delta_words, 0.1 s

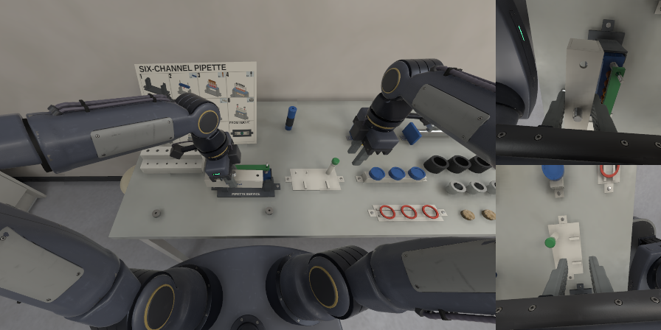R 293 430 328, 0 100 0, 1 0 -100, 30. L -41 464 281, 24 97 -1, 2 0 100, 33. Base. Head -6 55. Camera 1407, 0 82 57, 100 0 0

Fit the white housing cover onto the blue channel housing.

R right 0 tipaway 0 L right 17 up 29 away 32 ccw 1 close 9 B500500500 E500500
